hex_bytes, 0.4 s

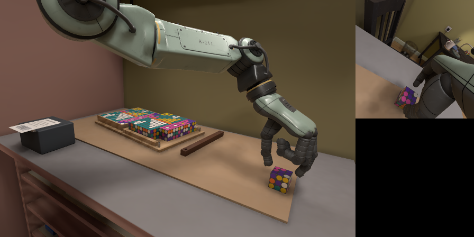R 255 230 441, 0 100 1, 77 1 -63, 29, tips 19 23 148, 20 90 150, 8 53 90, -13 49 79. Base. Camera 296, 1 28 96, 100 -4 0

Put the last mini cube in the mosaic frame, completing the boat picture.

7F88038F9800800800D067FD83A7FF8007B4800800800800800800800800800800
